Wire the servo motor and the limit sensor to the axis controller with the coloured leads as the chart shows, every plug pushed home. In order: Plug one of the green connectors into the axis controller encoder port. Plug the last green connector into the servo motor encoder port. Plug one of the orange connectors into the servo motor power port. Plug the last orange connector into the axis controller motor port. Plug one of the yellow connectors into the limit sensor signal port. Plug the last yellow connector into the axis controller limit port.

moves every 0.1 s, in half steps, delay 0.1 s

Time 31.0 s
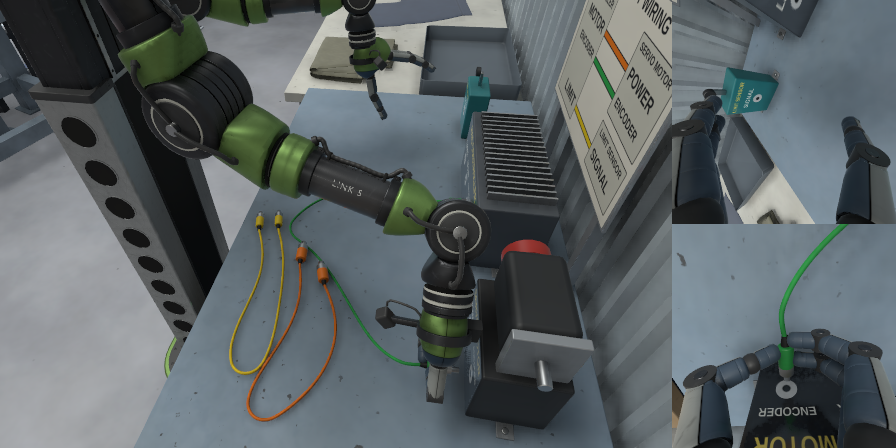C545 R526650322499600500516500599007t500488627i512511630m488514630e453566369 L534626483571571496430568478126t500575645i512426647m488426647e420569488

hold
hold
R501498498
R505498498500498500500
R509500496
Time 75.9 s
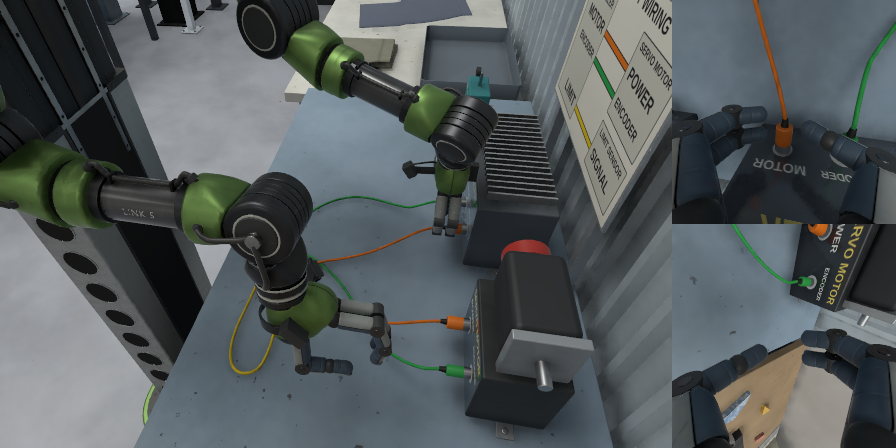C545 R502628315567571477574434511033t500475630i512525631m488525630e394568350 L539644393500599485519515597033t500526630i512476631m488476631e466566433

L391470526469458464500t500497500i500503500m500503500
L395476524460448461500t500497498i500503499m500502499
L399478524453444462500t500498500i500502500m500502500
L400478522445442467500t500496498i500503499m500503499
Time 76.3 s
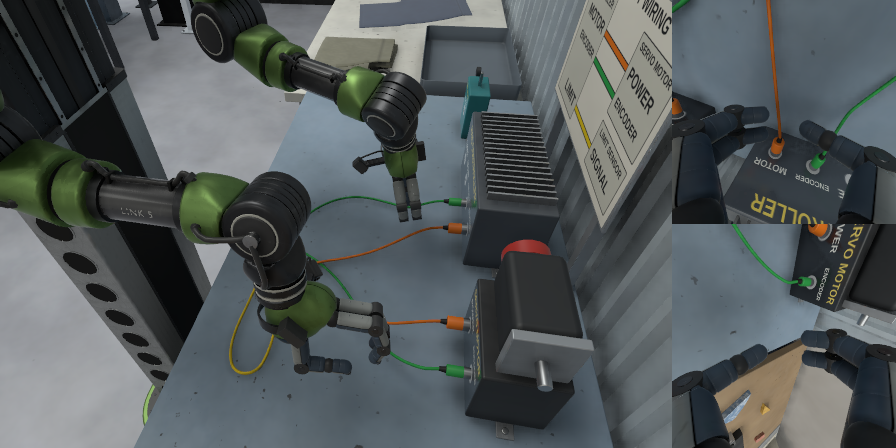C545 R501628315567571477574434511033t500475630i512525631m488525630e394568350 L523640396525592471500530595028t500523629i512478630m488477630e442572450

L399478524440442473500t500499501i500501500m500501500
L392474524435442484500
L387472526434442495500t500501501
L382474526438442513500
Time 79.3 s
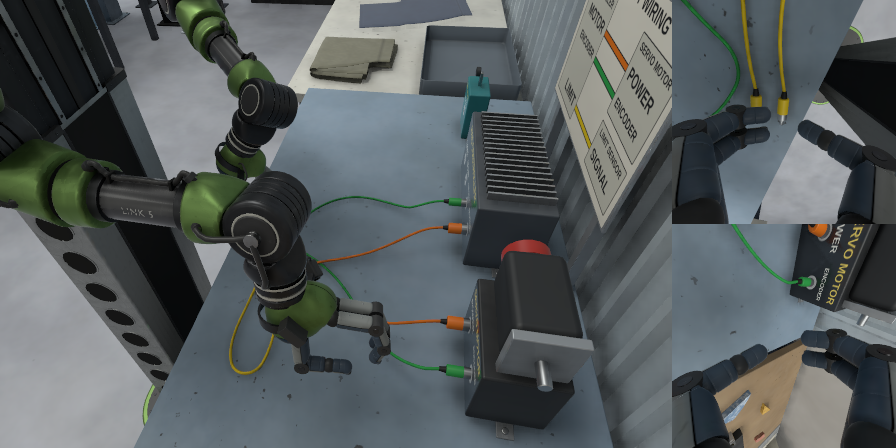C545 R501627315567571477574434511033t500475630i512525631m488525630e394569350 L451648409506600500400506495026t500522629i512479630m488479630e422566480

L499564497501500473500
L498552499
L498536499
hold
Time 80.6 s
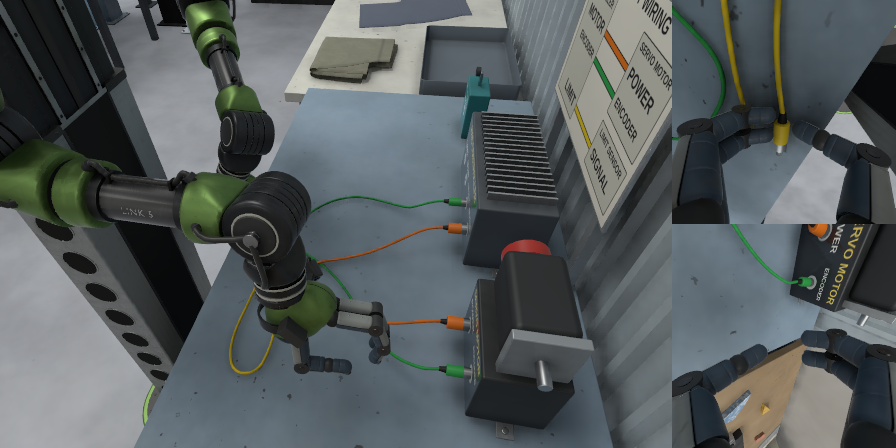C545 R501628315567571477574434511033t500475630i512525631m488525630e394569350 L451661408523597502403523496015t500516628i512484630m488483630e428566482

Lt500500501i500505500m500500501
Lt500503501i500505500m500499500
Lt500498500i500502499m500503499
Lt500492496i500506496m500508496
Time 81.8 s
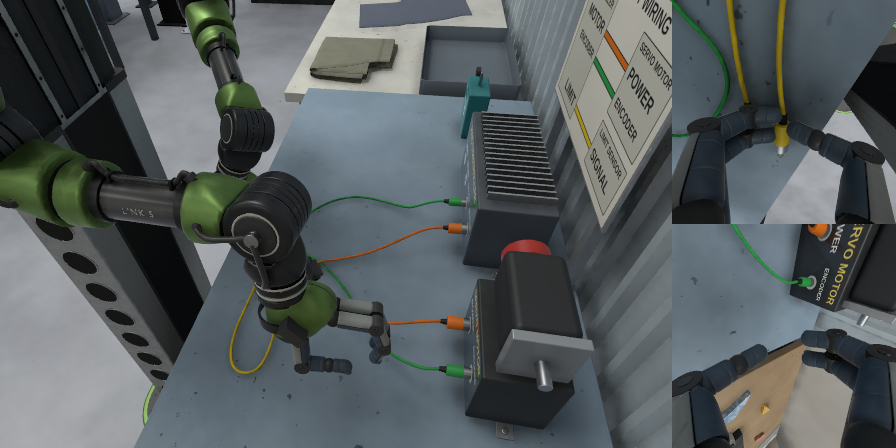C545 R502627315567571477574434511033t500475630i512525631m488525630e394569350 L451658409523597502403523495006t500511626i512489630m488486630e428566483

hold
hold
hold
hold
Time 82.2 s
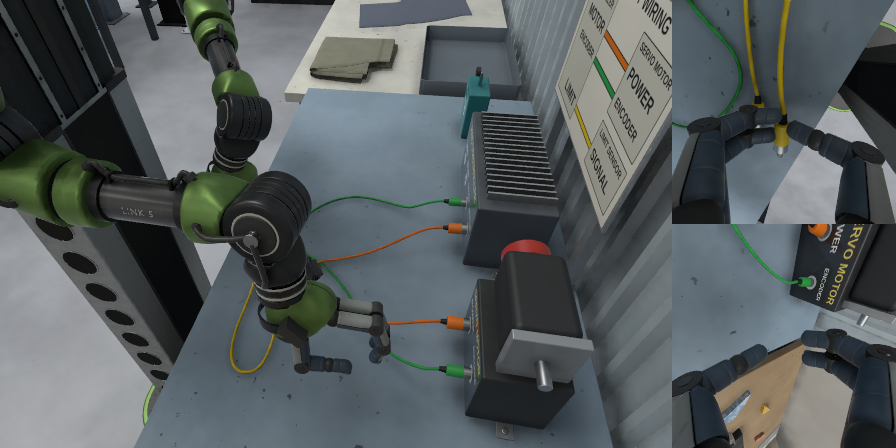C545 R501627315567571477574434511033t500475630i512525631m488525630e394569350 L451653409523597502403523495006t500511626i512489630m488486630e427565484

hold
hold
hold
L501500498
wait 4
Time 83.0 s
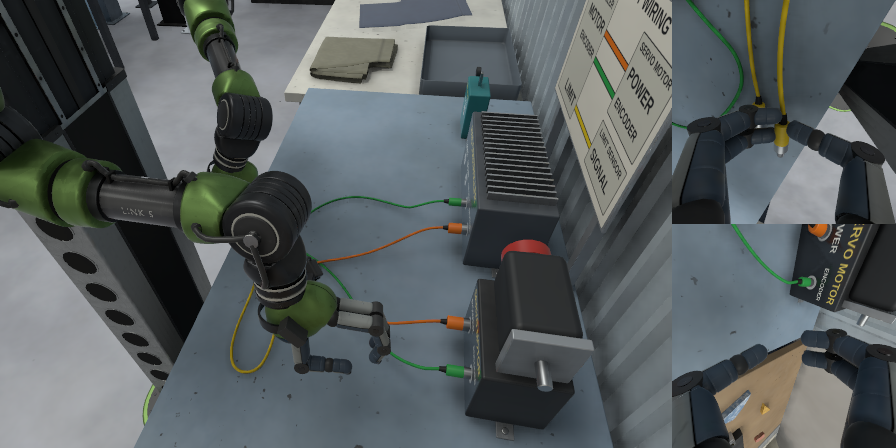C545 R501627315567571477574434511033t500475630i512525631m488525630e394569350 L451653409523597502403523496006t500511626i512489630m488486630e427565484

L506498526500504500500
L517494551500510500500
L545490576500526500500
L570486588501540498500
L594484599505548496500
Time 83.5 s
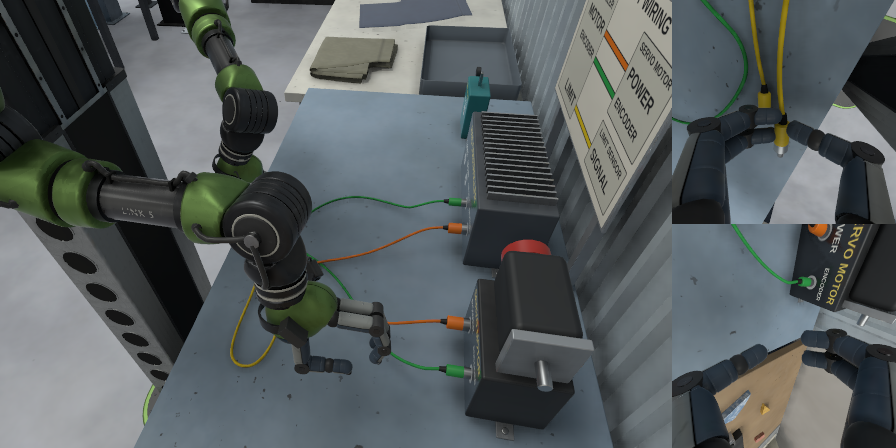C545 R502628315567571477574434511033t500475630i512525631m488525630e394569350 L454653414522597500403522500006t500511626i512489630m488486630e422564486

L606486610508548493500
L608486623513542493500
L604488634516536493500
L593490644519532495500
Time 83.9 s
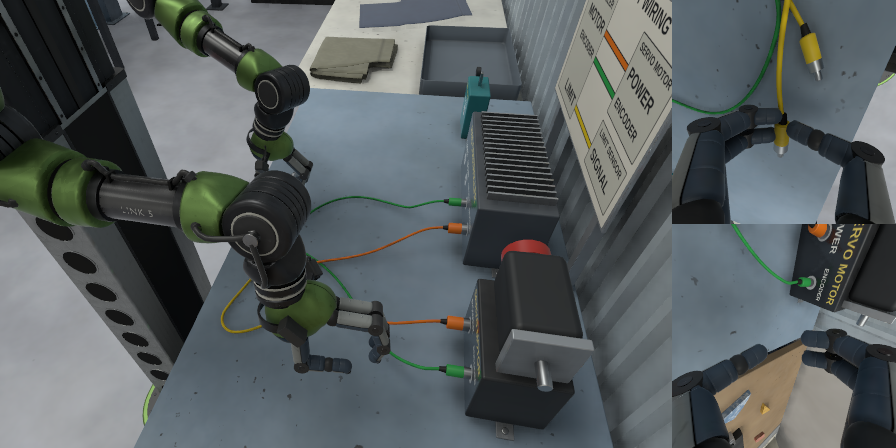C545 R501627315567571477574434511033t500475630i512525631m488525630e394569350 L470651430525597496406525525006t500511626i512489630m488486630e407563475

L582490652521530496500
L571490659522530498500
L565490663523530499500
L561490665524532502500
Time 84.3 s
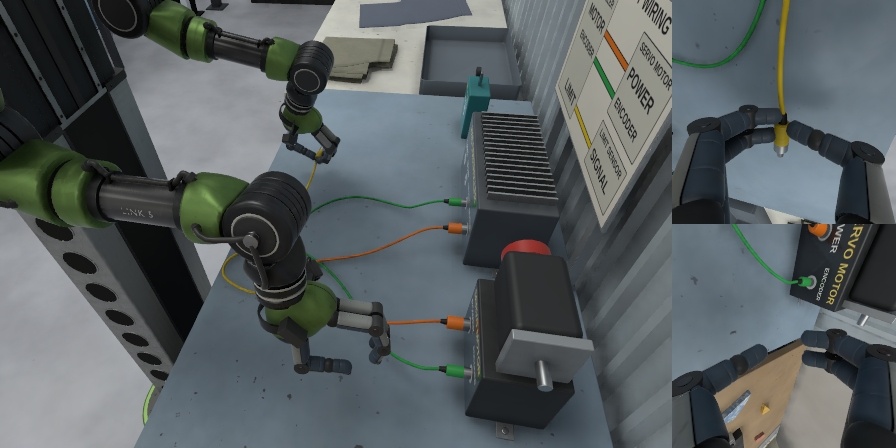C545 R501627315567571477574434511033t500475630i512525631m488525630e394569350 L485649456527596500414524545006t500511626i512489630m488486630e404565453

L564490664523534504500
L567488662522538506500
L576486658521540507500
L590484649520546509500
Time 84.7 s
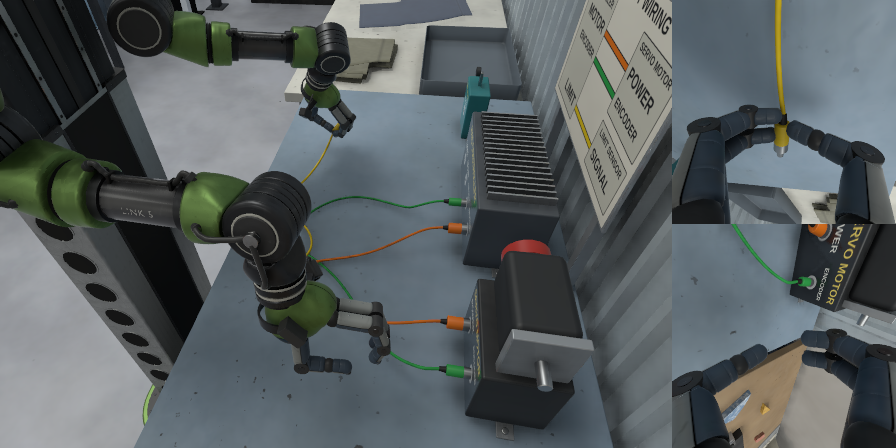C545 R501628315567571477574434511033t500475630i512525631m488525630e394569350 L495648481525597505424517562006t500511626i512489630m488486630e416569445

L605484639519552511500
L622482621518558513500
L638484601517564514500
L653484570514572517500
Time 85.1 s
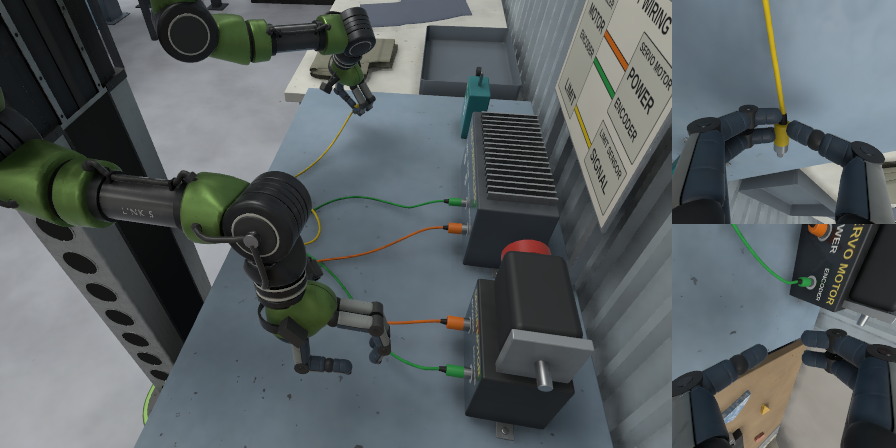C545 R502628315567571477574434511033t500475630i512525631m488525630e394569350 L509646500522597506440508579006t500511626i512489630m488486630e430571448

L663488541510578519500
L659492507505582524500
L646500481502582524500
L622508463499576522500
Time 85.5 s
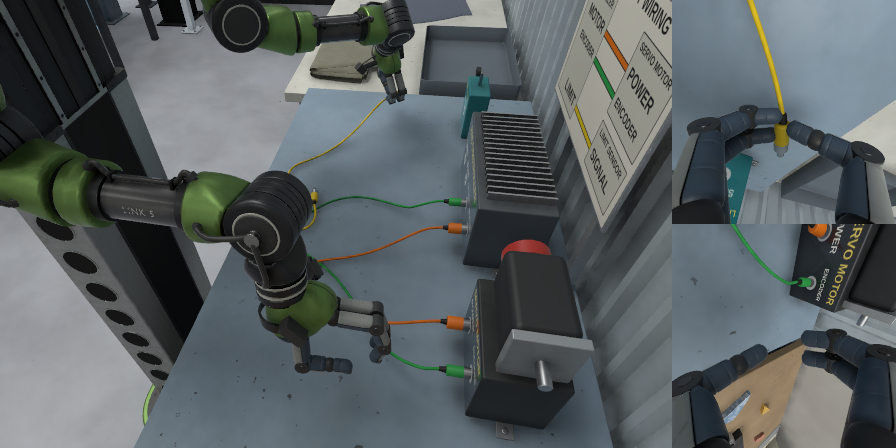C545 R502627315567571477574434511033t500475630i512525631m488525630e394569350 L533645509514599504476499597006t500511626i512489630m488486630e451571457

L600514453498566520500
L585518456497550514500
L577520461497536510500
L567520471
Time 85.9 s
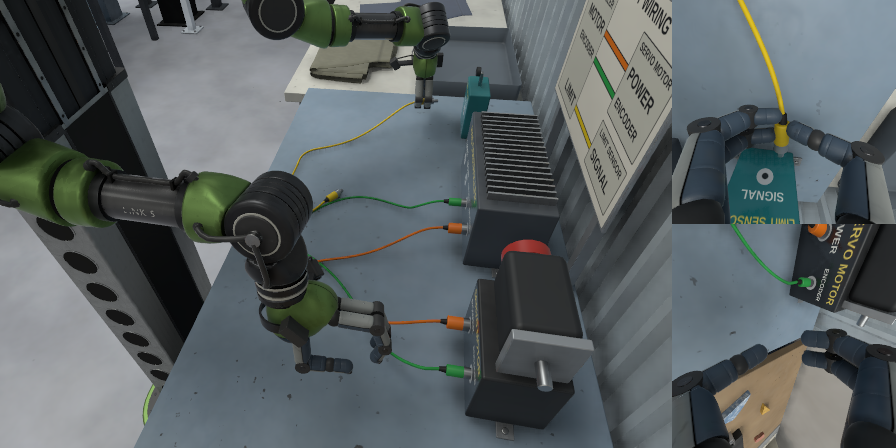C545 R502628315567571477574434511033t500475630i512525631m488525630e394568350 L552647502502600500516499599006t500511626i512489630m488486630e470566461

L555516480499510502500
L536510488
hold
L508500498
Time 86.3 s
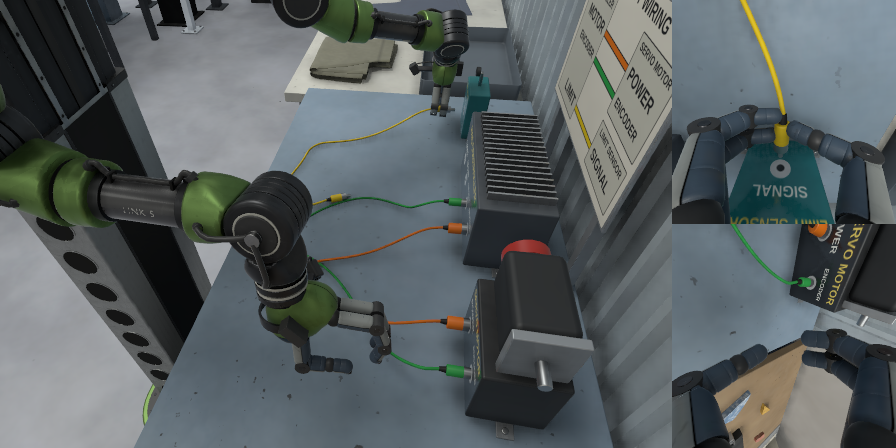C545 R502628315567571477574434511033t500475630i512525631m488525630e394568350 L560650499500600500522501597006t500511626i512489630m488486630e478563462

L501498498
hold
hold
hold
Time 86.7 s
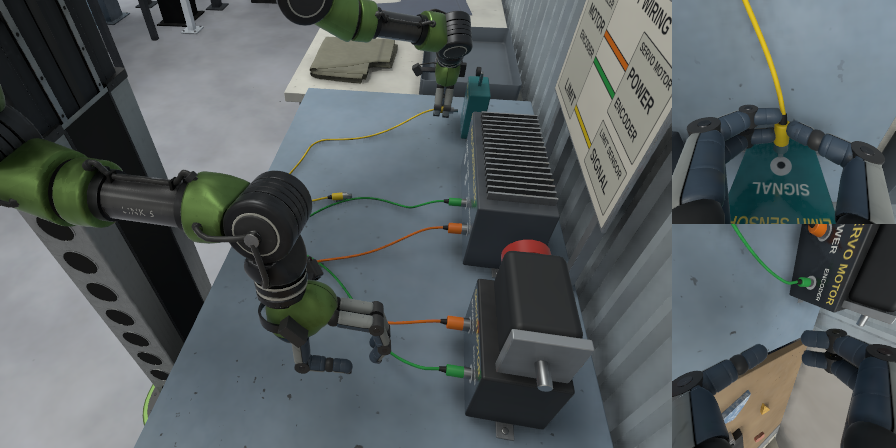C545 R502627315567571477574434511033t500475630i512525631m488525630e394568350 L561650499500600500522500597006t500511626i512489630m488486630e479562462

hold
hold
L497496501
hold
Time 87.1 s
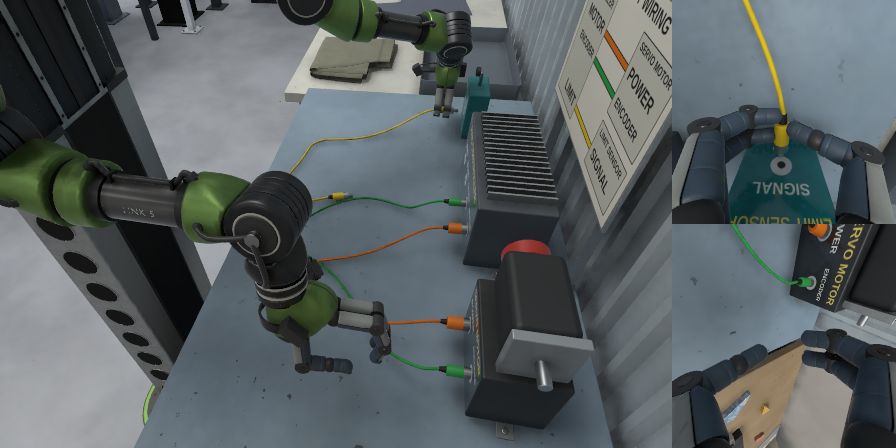C545 R502628315567571477574434511033t500475630i512525631m488525630e394568350 L561650499500600500522500597006t500511626i512489630m488486630e479562462

hold
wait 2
L503496499
L507494499501500498500
L510494499
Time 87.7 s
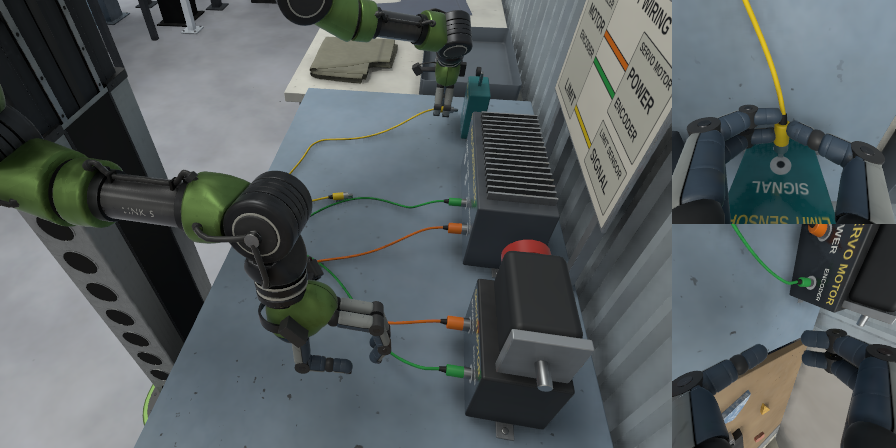C545 R502628315567571477574434511033t500475630i512525631m488525630e394568350 L561650499500600500522500597006t500511626i512489630m488486630e479562462

L513494498
L513496498
L513496498
L511498497
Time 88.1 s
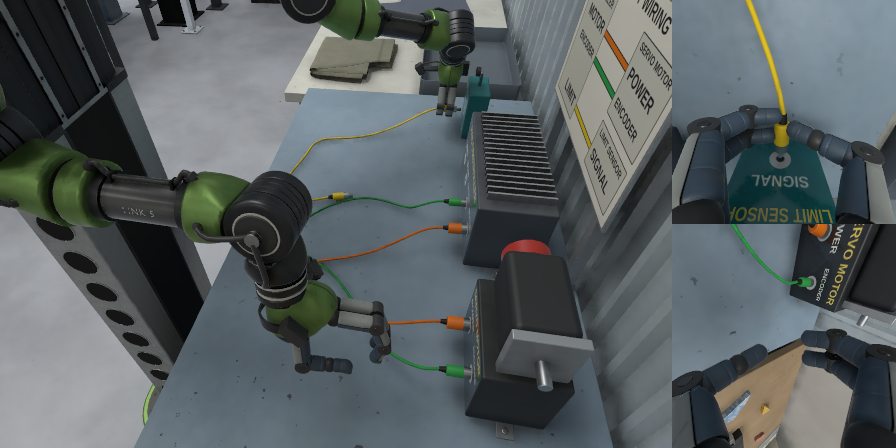C545 R502628315567571477574434511033t500475630i512525631m488525630e394568350 L564649499501600500522500597006t500511626i512489630m488486630e481562462

L511498497
L511498497
L512498495
L514496496
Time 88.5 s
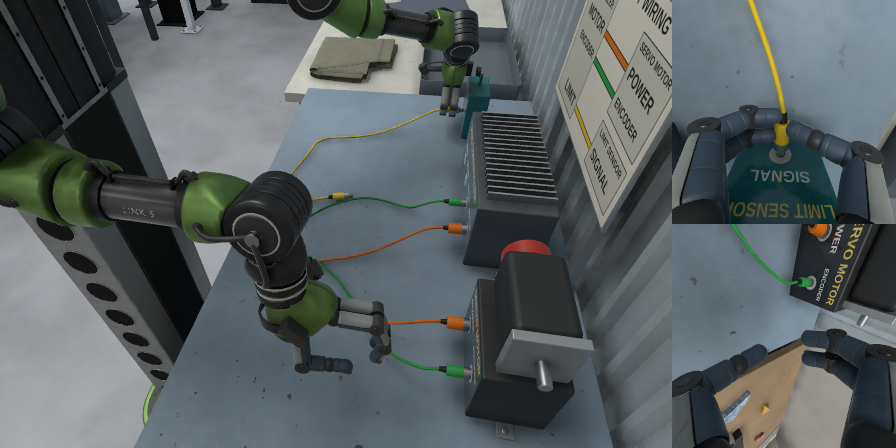C545 R502628315567571477574434511033t500475630i512525631m488525630e394568350 L565650499501600500522500597005t500510626i512490630m488486630e483560463

L515496497
L516496495
L519496495
L521496496
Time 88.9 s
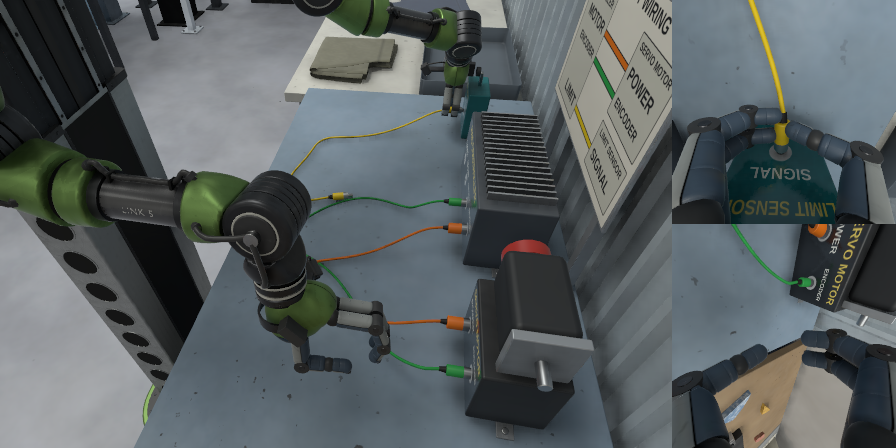C545 R501627315567571477574434511033t500475630i512525631m488525630e394568350 L567650498500600500522500598005t500510626i512489630m488486630e486559463

L525494496
L526494494
L528494495
L529496493
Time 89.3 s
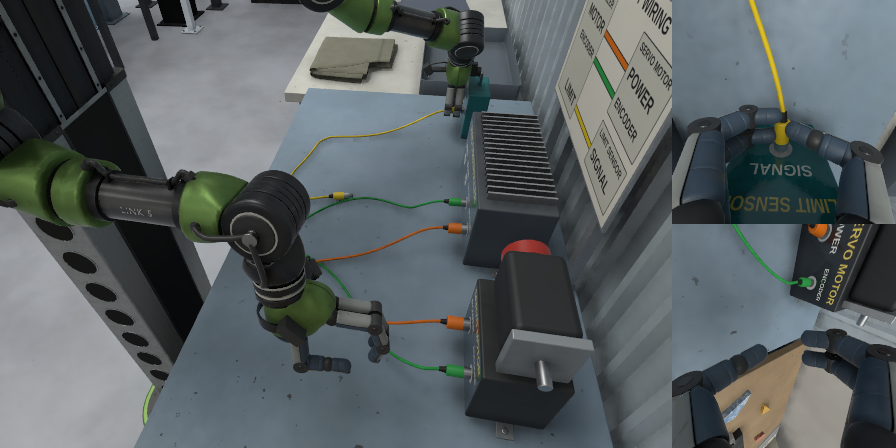C545 R501627315567571477574433511033t500475630i512525631m488525630e394568350 L568650498500600500522500598005t500510626i512489630m488486630e488557463

L500500500500500500500
L498498499
L498498499500500500500
hold
